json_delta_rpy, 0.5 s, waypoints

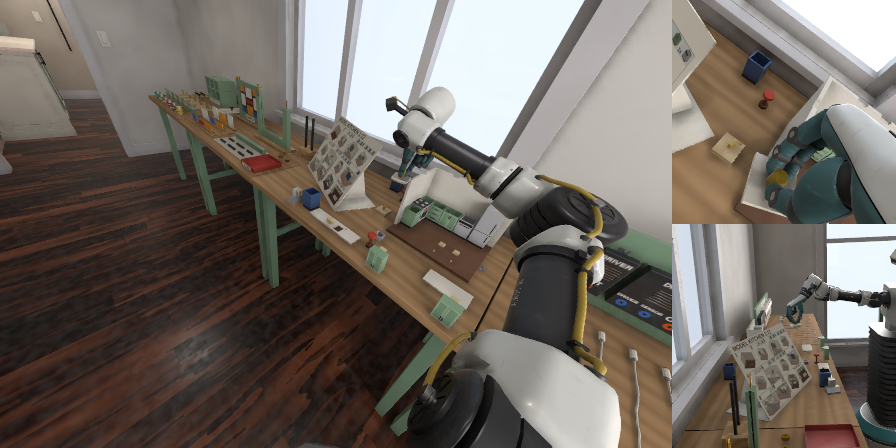R 432 -692 241, 17 2 -99, 15 -99 0, 8, tips 15 34 124, 24 56 125, 6 58 125, -10 43 56, -22 42 51. Base. Head -45 30. Camera 145 -69 504, 51 -61 -60, -70 -71 13

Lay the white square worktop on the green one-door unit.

{"arm": {"position": {"x": -28.1, "y": -53.5, "z": 10.3}, "rotation": {"roll": -0.9, "pitch": 0.1, "yaw": -5.9}, "grip": 0.00, "thumb": {"thumb_x": -1.0, "thumb_y": 7.0, "thumb_z": -2.0}, "index": {"index_x": -1.0, "index_y": -4.1, "index_z": -1.3}, "middle": {"middle_x": -0.1, "middle_y": -4.2, "middle_z": -2.0}, "ring": {"ring_x": -0.4, "ring_y": -0.5, "ring_z": 0.3}, "little": {"little_x": 0.4, "little_y": 0.0, "little_z": 0.1}}, "base": {"forward": -0.1, "left": 0.6, "turn_left": -0.1}, "head": {"pan": 0.9, "tilt": 0.2}}
